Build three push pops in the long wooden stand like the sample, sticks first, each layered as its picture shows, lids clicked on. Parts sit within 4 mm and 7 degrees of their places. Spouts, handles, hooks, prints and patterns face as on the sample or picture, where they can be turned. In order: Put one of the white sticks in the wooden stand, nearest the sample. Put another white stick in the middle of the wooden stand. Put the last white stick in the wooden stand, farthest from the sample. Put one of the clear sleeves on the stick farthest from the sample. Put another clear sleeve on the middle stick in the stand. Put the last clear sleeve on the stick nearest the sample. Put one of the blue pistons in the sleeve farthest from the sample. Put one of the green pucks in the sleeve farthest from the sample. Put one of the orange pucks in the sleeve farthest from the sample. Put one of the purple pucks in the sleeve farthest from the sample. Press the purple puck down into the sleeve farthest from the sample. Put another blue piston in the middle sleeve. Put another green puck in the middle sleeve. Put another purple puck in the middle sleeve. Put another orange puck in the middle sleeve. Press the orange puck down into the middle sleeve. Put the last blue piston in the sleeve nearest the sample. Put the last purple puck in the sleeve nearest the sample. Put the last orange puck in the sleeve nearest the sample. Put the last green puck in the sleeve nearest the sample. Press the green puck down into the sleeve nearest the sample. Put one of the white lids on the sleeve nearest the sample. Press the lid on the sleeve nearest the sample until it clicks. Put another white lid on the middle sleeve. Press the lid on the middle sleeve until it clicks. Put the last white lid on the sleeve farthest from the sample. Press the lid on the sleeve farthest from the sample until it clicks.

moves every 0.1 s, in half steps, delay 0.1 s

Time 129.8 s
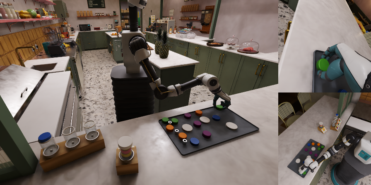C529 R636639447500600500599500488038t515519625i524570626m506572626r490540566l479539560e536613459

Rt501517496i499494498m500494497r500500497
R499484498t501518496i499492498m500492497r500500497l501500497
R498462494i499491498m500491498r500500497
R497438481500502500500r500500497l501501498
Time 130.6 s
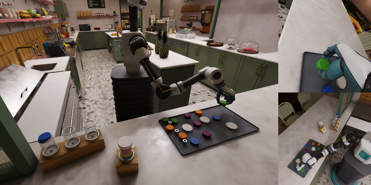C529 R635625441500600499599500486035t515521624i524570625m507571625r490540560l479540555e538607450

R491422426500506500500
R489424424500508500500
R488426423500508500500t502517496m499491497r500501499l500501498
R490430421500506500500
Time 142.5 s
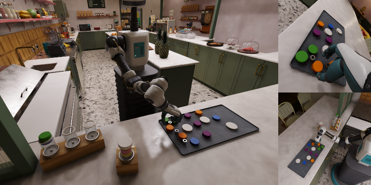C529 R542629399500600500598500522054t515512624i524581625m506582625r490540566l479539560e492600462

hold
R500514503
R501532504
R501540504
R500534503
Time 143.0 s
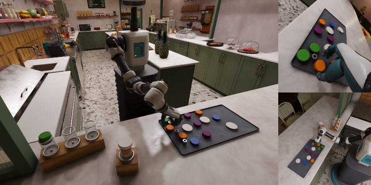C529 R542633400500600500598500522054t515512624i524581625m506582625r490540566l479539560e491601463

R500518503
hold
hold
Rt500505500i500495500m500495500
hold
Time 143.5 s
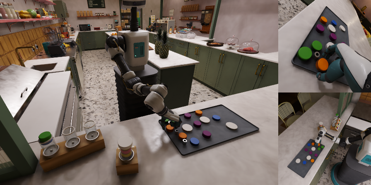C529 R542637400500600500598500522054t515512624i524581625m506582625r490540566l479539560e491602463

Rt500505500i500495500m500495500
Rt500504500i500495500m500496500
Rt500504500i500495500m500496500
Rt500504500i500495500m500496500
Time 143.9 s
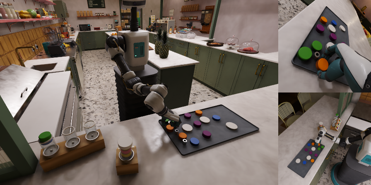C529 R542637400500600500598500522041t515518624i524574625m506575625r490540566l479539560e491602463

Rt500504500i500495500m500496500
Rt500501500i499499500m500501500
Rt500507498i499497499m500498499r500500499l500500499
Rt501514497i499494498m500495498r500500497l501500497
R500494503t501517496i499492498m500492498
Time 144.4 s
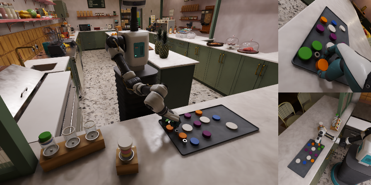C529 R542637400500600500598500522037t515520624i524571626m506573625r490540565l478539560e491602463

R496474501500502500500r500500497l501500497
R487452498500506500500t501516497i499491498m500492498r500500497
R464436489500516500500l500500498
R439430482500524500500r500500497l500500498
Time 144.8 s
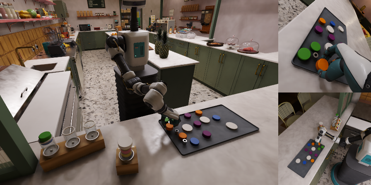C529 R540633399500600500598500520035t515521624i524571625m506572625r490540561l479539556e490602463

R422434478501530502500
R412440473501536502500r500501497l500501498
R411448472500536500500
R410454473500536500500
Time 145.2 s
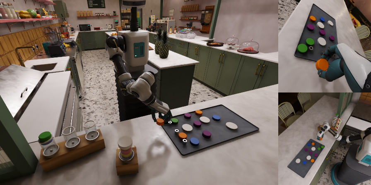C529 R524619394500600500600500498035t515521624i524570625m507572625r490540558l479540554e480604460

R410458473500536500500r500501499l500501498
R408460471500536500500
R408462471501536502500
R408462471501538502500r499502499l500501499
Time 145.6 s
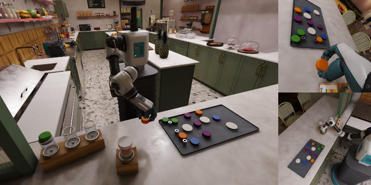C529 R504610387501600500596499471035t515521624i524570625m507572625r490541557l478541551e463605455

R410464470500538500500
R410466473500536500500
R407468473500536500500
R406468471498536501500
